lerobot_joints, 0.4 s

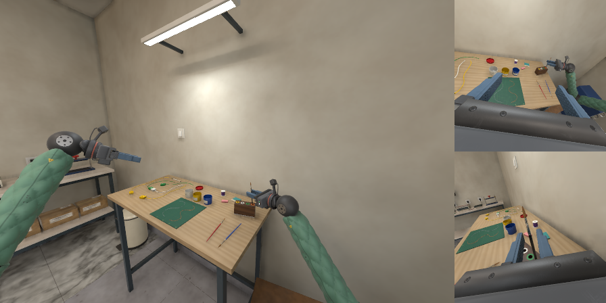R joints 20 32 5 120 -134 53 -6, 816 -385 129, 94 32 -11, 33 -94 6, 26. L joints 63 28 -20 95 -86 81 -15, 857 139 344, 25 -90 -36, -94 -31 13, 110. Torso joints 478. Camera 150 -30 493, 93 -31 -19, -32 -95 0
{"right_j1.pos": 19.9, "right_j2.pos": 31.7, "right_j3.pos": 5.5, "right_j4.pos": 120.1, "right_j5.pos": -134.3, "right_j6.pos": 53.0, "right_j7.pos": -5.9, "right_grip.pos": 23, "left_j1.pos": 63.3, "left_j2.pos": 28.0, "left_j3.pos": -20.4, "left_j4.pos": 95.2, "left_j5.pos": -86.0, "left_j6.pos": 81.3, "left_j7.pos": -15.4, "left_grip.pos": 100, "t1.pos": 477.8}

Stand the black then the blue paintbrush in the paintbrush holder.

{"right_j1.pos": 20.1, "right_j2.pos": 31.6, "right_j3.pos": 5.3, "right_j4.pos": 119.9, "right_j5.pos": -134.4, "right_j6.pos": 53.0, "right_j7.pos": -5.8, "right_grip.pos": 0, "left_j1.pos": 63.3, "left_j2.pos": 28.0, "left_j3.pos": -20.5, "left_j4.pos": 95.2, "left_j5.pos": -86.0, "left_j6.pos": 81.3, "left_j7.pos": -15.4, "left_grip.pos": 100, "t1.pos": 477.8}
